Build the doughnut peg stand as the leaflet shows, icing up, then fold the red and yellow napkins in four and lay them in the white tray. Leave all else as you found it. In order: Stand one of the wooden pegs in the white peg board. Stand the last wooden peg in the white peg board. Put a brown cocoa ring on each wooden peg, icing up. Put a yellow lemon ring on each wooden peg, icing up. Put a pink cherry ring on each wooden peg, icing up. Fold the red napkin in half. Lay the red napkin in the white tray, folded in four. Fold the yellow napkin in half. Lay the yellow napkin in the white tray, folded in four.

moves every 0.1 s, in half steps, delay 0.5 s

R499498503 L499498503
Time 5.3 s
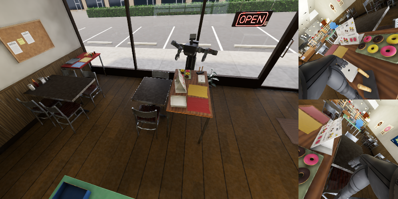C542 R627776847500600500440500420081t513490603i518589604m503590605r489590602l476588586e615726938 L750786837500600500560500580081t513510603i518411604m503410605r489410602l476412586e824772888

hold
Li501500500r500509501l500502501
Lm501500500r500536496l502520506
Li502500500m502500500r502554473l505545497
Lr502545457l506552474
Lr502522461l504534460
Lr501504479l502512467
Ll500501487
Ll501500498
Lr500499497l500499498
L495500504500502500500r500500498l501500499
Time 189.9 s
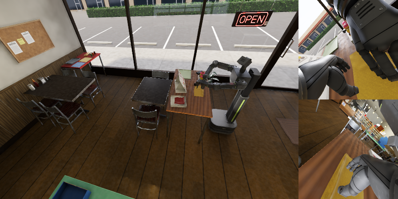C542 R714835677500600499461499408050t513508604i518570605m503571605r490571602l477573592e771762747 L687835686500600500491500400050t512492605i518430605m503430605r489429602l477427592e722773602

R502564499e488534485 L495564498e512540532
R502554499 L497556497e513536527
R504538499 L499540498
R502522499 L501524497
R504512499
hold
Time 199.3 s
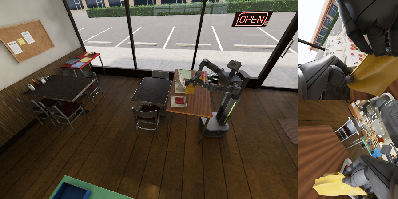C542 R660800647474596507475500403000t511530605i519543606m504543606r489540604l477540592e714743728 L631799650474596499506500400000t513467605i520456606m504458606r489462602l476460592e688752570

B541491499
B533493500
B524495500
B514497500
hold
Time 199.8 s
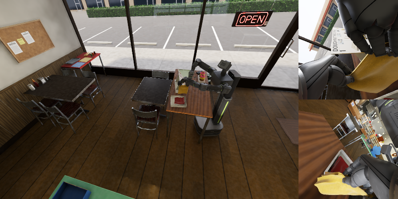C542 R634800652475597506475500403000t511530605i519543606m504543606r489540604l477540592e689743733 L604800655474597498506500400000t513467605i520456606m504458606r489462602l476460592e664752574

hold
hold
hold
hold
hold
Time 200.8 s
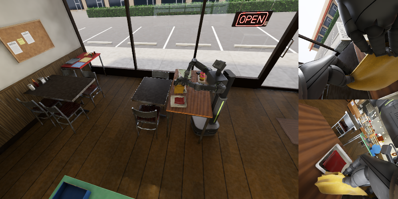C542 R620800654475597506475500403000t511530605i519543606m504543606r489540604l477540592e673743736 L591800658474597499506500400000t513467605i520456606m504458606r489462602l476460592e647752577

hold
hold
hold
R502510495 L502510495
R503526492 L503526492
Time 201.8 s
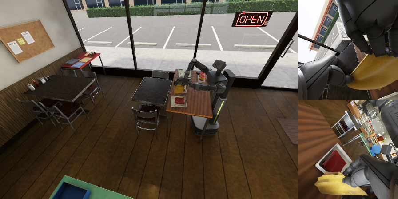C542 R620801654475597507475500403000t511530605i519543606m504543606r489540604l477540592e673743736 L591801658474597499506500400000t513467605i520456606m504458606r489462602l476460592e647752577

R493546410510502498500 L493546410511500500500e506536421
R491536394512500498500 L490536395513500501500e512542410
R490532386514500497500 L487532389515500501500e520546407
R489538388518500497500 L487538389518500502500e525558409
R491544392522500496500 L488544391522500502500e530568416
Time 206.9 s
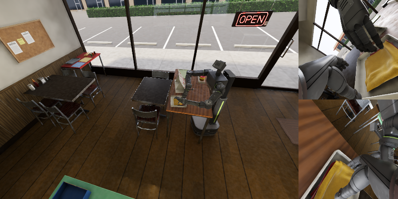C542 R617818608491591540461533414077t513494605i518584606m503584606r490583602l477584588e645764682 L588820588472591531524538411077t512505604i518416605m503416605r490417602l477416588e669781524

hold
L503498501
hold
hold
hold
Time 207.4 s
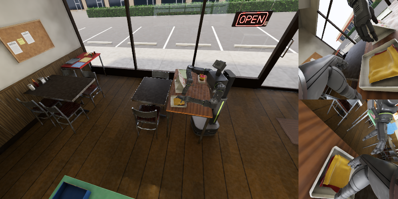C542 R621808619494593535451528418078t513494605i518584606m503585606r490585602l476584588e648750696 L592808578474593525540534415078t512506604i518415605m503415605r490415602l477416588e677770515

hold
hold
hold
hold
hold
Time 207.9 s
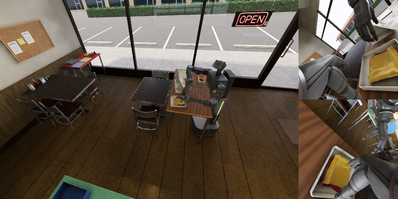C542 R621808619494593535450528418078t513494605i518584606m503585606r490585602l476584588e648750696 L592808578475594525540533415078t512506604i518415605m503415605r490415602l477416588e677769514

hold
hold
hold
hold
hold
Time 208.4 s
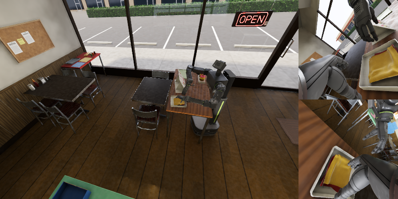C542 R621808619494593535450528418078t513494605i518584606m503585606r490585602l476584588e648750696 L592808578475594525540533415078t512506604i518415605m503415605r490415602l477416588e677769514

done
